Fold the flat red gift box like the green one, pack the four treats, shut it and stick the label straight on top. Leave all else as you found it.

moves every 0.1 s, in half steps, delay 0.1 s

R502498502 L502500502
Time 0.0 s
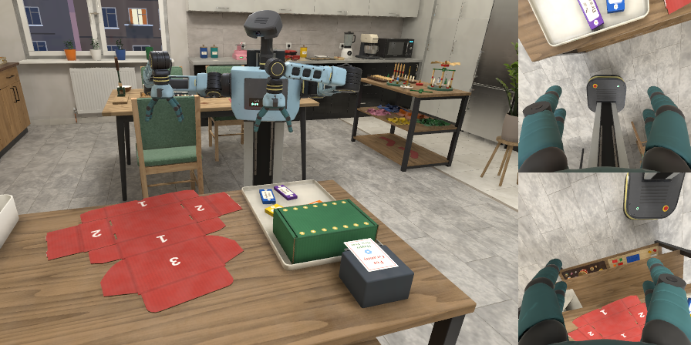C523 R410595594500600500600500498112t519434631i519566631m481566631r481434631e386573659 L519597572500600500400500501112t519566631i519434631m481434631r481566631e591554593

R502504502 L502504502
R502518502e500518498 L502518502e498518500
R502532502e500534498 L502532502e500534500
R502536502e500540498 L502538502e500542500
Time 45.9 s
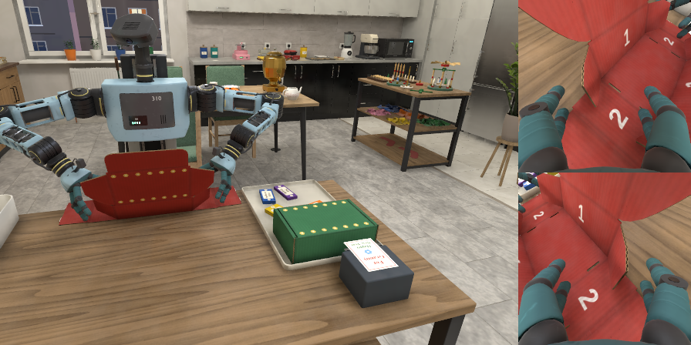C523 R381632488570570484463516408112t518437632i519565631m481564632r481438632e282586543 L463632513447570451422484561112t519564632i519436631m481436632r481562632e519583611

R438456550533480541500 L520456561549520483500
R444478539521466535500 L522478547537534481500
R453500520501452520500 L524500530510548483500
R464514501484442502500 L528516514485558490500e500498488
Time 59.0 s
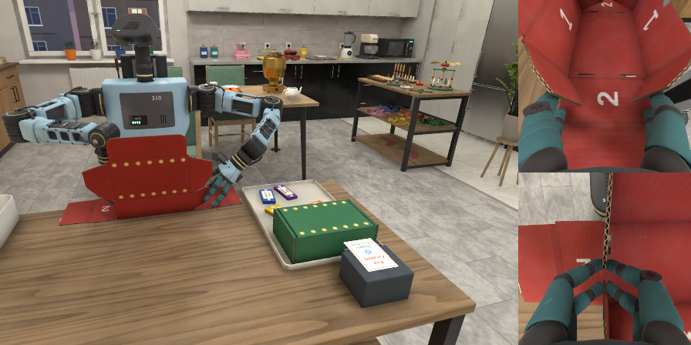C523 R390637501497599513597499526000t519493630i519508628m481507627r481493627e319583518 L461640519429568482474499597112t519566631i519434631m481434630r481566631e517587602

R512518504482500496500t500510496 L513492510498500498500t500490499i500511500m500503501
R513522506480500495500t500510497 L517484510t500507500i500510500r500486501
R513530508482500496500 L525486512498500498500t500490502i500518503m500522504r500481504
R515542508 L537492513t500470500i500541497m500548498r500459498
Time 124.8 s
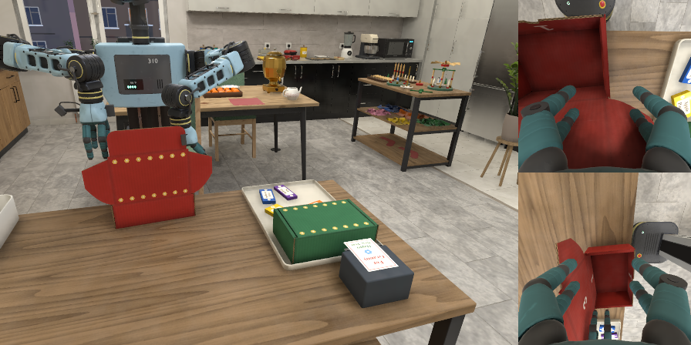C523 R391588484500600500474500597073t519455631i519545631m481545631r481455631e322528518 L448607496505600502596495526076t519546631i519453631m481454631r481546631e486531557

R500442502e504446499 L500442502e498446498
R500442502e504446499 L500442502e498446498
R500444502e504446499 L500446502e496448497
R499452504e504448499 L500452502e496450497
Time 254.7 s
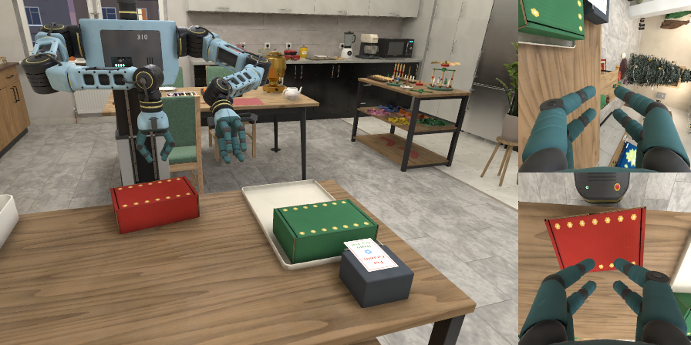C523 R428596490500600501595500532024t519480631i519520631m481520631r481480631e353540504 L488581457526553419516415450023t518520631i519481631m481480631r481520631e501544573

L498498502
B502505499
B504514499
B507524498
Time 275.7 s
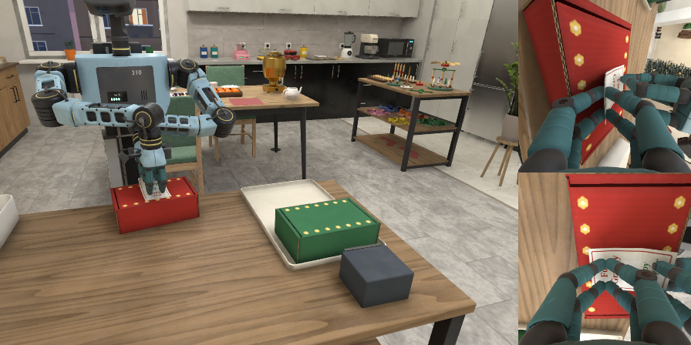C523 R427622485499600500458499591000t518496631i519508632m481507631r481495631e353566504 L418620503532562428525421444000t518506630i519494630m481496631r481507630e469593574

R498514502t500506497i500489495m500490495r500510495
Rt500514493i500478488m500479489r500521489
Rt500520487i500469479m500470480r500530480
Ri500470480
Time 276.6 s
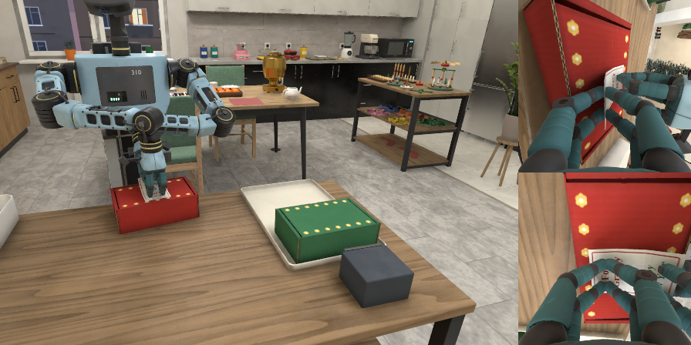C523 R427623485500600500458500591000t519497630i519507631m481506630r481496630e353566504 L418620503532562428525421444000t518506630i519495630m481496631r481507630e469593574

L502500500
hold
hold
Lt500495498i500507497m500508496r500490495
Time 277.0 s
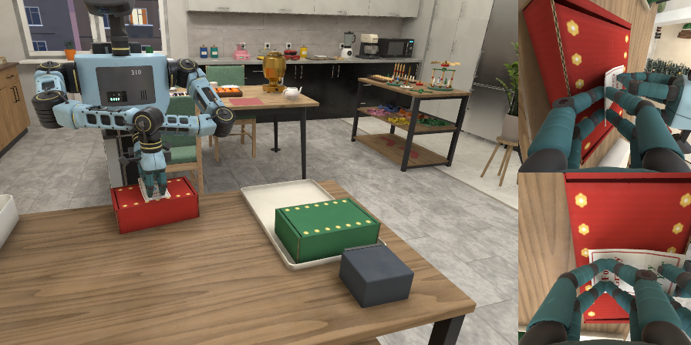C523 R427623485500600500458500591000t519497630i519507631m481506630r481496630e353566504 L418620503532562428525421444000t518506630i519495630m481496631r481507630e469593574

Lt500501500i500500501m500500501r500501500
Lt500502500i500498500m500498500r500502500
Lt500504500i500496500m500496500r500504500
Lt500506500i500493500m500490500r500507500
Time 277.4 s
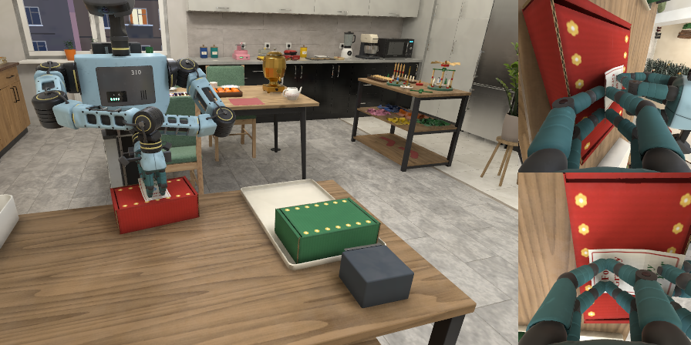C523 R427623485500600500458500591000t519497630i519507631m481506630r481496630e353566504 L418620503532562428525421444000t518508630i519493630m481495631r481509630e470593574

Lt500507501i500492501m500489500
Lt500504501i500495501m500489500r500504501
Lm500492500
Li500499500m500495499
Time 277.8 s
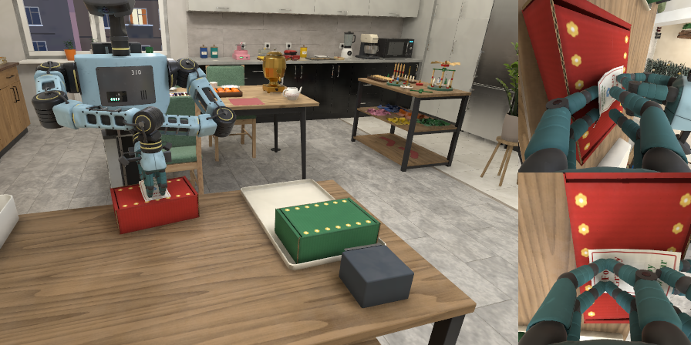C523 R427623485500600500458500591000t519497630i519507631m481506630r481496630e353566504 L419620503532562428525421444012t518514631i519486631m481485631r481515630e470593574

Li500499500
hold
Lm500499500
Lm500501500
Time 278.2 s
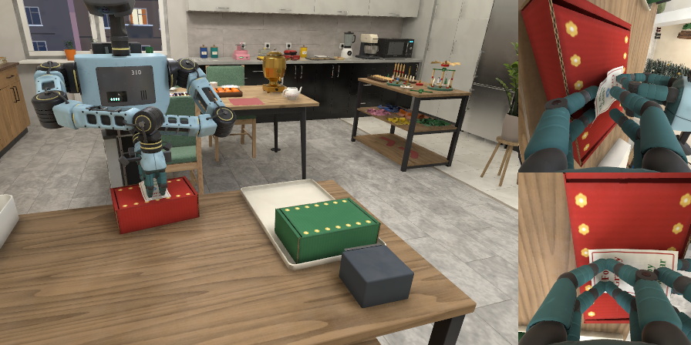C523 R427623485500600500458500591000t519497630i519507631m481506630r481496630e353566504 L419620502532561428525421444013t518515631i519485631m481481630r481515631e470593574

hold
L495498509m500502500
L488496525
L480494540500498500500m500502501
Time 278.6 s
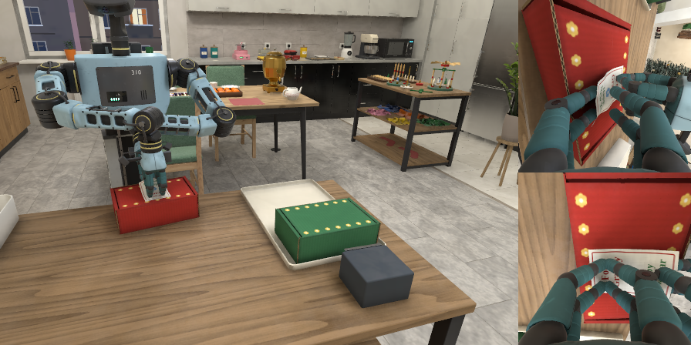C523 R427623485500600500458500591000t519497630i519507631m481506630r481496630e353566504 L419620503532561428525421444013t518515631i519485631m481483631r481515631e470593574

L479492546
R497502504 L504486541506498503500
R495488507 L548476533519498509500m500501500
R492480517 L589466527529498512500
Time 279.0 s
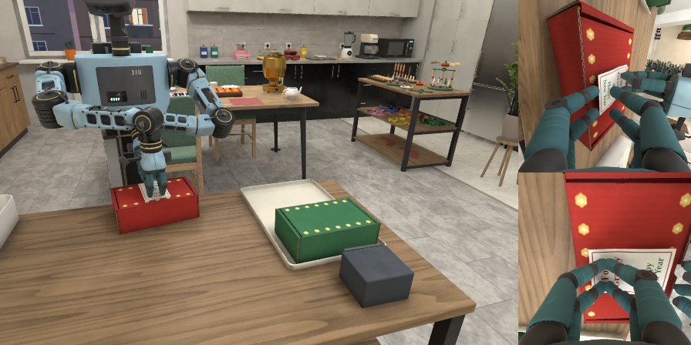C523 R427623485500600500458500591000t519497630i519507631m481506630r481496630e353566504 L416619510533562429526422444013t518515631i519485631m481484631r481515631e469594575

R485482532 L608460525532500515500
R483498536 L612458526534500515500
R484518530 L612458524534500517500
R490526517 L614460522534500515500
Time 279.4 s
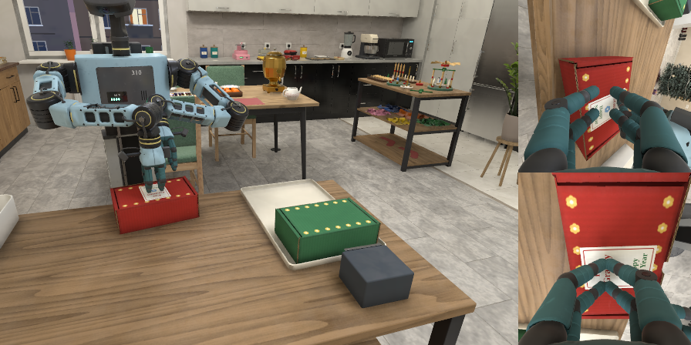C523 R425622490500600500458500591000t519497630i519507631m481506630r481496630e349567503 L436612515526579444533438429013t518515631i519485631m481485631r481515631e485585588

L614462520534500515500
R497500506 L593468517529500512500
R495486507 L553480511517498508500
R490480517
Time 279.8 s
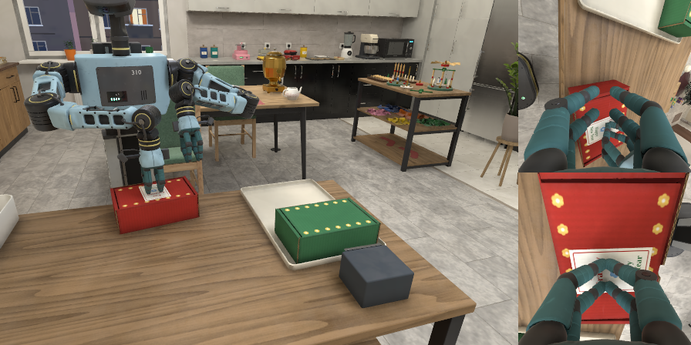C523 R424624491500600500458500591000t519497630i519507631m481506630r481496630e348567503 L453607519519589459537454419013t518515631i519485631m481485631r481515631e492579596

R484482528
R481498534
R486518528
R490526517
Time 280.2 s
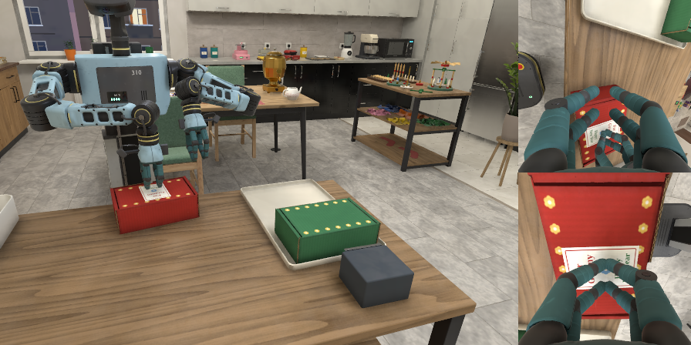C523 R422621495500600500458500591000t519497630i519507631m481506630r481496630e346567502 L455606519517591462539458418013t518515631i519485631m481485631r481515631e492578597

hold
R497500504
R495486507m500472481
R490478517e495486495
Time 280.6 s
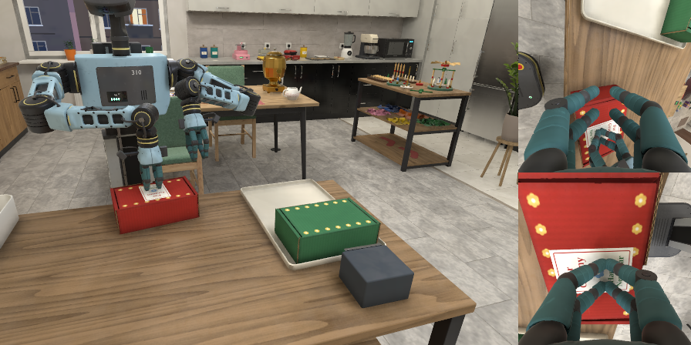C523 R421624497500600500458500591000t519497630i519507631m481506630r481496630e345569502 L455606519518591461539458418013t518515631i519485631m481485631r481515631e492578597

R483480532
R481498536 L498498502
R484518528 L498498502
R492526517
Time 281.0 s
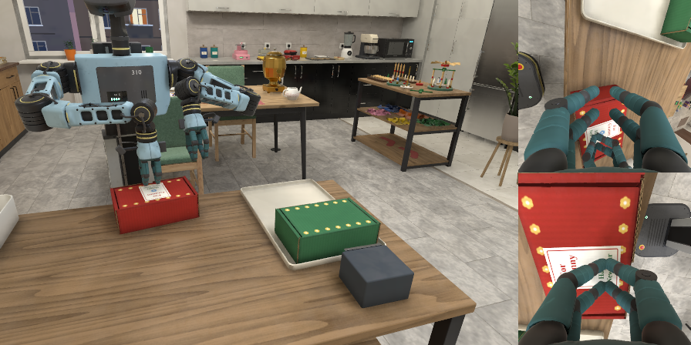C523 R419621501500600500458500591000t519497630i519507631m481506630r481496630e343567501 L455606519518591461539458418013t518515631i519485631m481485631r481515631e492578597

hold
hold
hold
R490464497t500515490i500474484m500475484r500524484 Lt501512500i500488500m500489500r500512500
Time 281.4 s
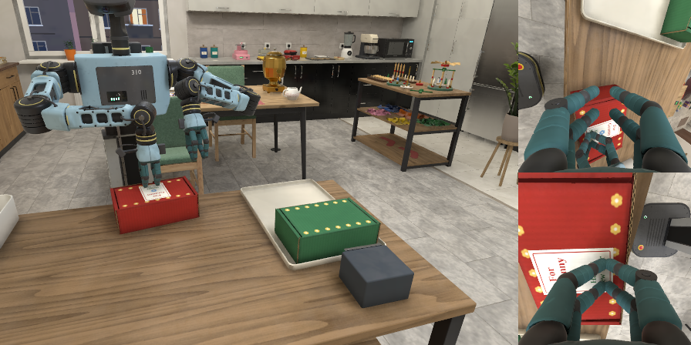C523 R418624503500600500458500591000t519497630i519507631m481506630r481496630e342569501 L455606519518591461539458418013t518515631i519485631m481485631r481515631e492578597

R477424489t500500497i500492494m500493494r500506494 Lt501514500i500487500m500487500r500513500
R450408469t500481501i500513500m500514500r500484500
R422424455t500477501i500521501m500522501r500477501 Lt500505500
R401442442t500479502i500521502r500478502
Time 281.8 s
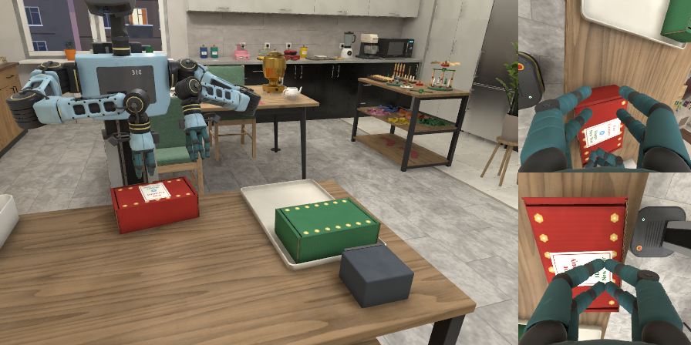C523 R413613500500600500458500591006t519488630i519510629m481510629r481490629e339565499 L455606519518591461539458418038t519528631i519474631m481473631r481526631e492578597

R394452435
R392458432t500496500
R398464437e411480502
R427476458r500499500e443482502
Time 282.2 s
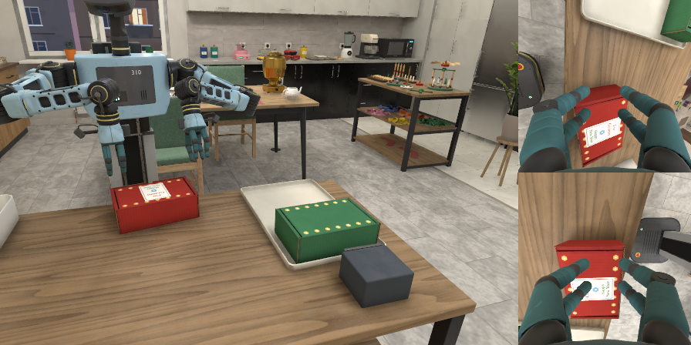C523 R393604487501600500458500591039t519472631i519527631m481527631r481472631e318561497 L455606519518591461539458418039t519528631i519472631m481472631r481528631e492578597

R463488479
hold
hold
hold
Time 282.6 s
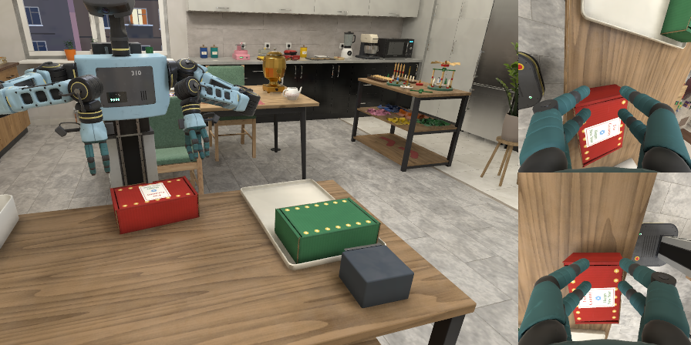C523 R388602484500600500458500591039t519472631i519528631m481528631r481472631e314559498 L455606519518591462539458418039t519528631i519472631m481472631r481528631e492578596

hold
hold
hold
hold
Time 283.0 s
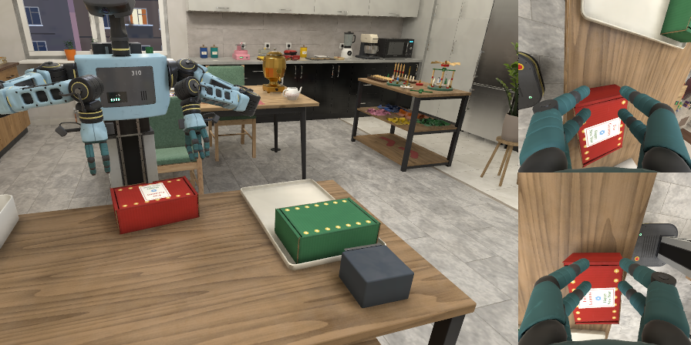C523 R388602484500600500458500591039t519472631i519528631m481528631r481472631e314559498 L455606519518591461539458418039t519528631i519472631m481472631r481528631e492578596

hold
hold
hold
hold
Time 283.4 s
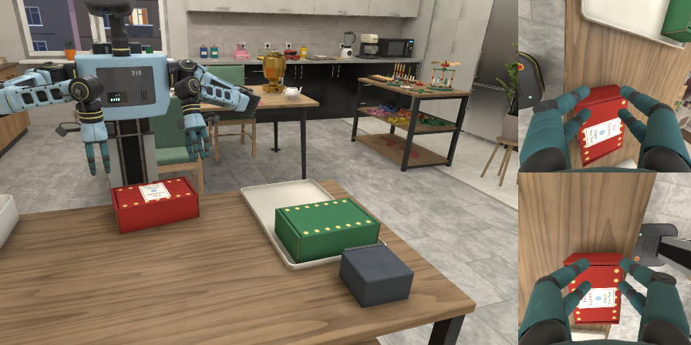C523 R388602484500600500458500591039t519472631i519528631m481528631r481472631e314559498 L455606519518591461539458418039t519528631i519472631m481472631r481528631e492578596

done
